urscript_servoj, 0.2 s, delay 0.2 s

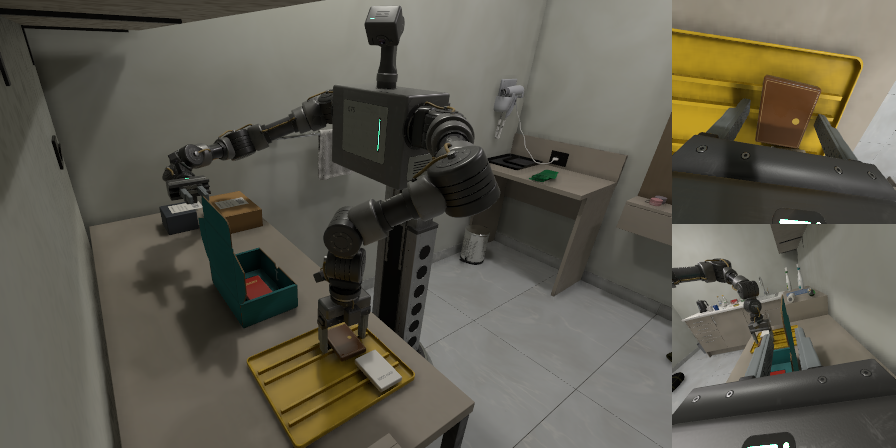R joints 64 29 -61 66 -40 49 46, 643 -66 262, 0 100 0, 100 0 1, 31. L joints 91 50 -121 101 -60 -5 -136, 474 386 26, 0 0 -100, -99 11 0, 90. Torso joints 817. Base. Camera 867 902 633, -52 -74 -43, -82 57 2
servoj([1.1123, 0.5008, -1.0716, 1.1453, -0.6934, 0.8541, 0.8025]) # right
rq_move(182) # right
servoj([1.5859, 0.8688, -2.1129, 1.7699, -1.0477, -0.0895, -2.3777]) # left
rq_move(46) # left
set_torso([0.817])
set_base([0.000, 0.000, 0.0000])

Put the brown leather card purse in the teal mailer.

servoj([1.1128, 0.5008, -1.0713, 1.1458, -0.6938, 0.8534, 0.8033]) # right
servoj([1.5862, 0.8691, -2.1133, 1.7710, -1.0474, -0.0905, -2.3768]) # left
rq_move(69) # left
set_base([0.000, 0.000, 0.0005])
